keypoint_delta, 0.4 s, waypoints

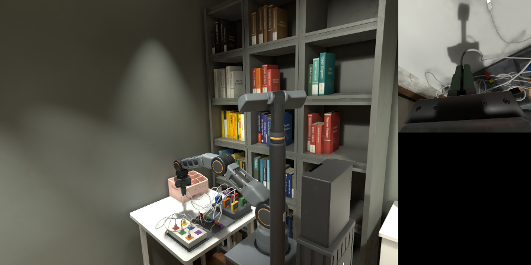R -138 627 1340, 1 100 0, 96 -1 29, 3. Base. Camera 762, -1 18 98, 100 6 0

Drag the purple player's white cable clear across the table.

R472566479498501493503501506 B500500500
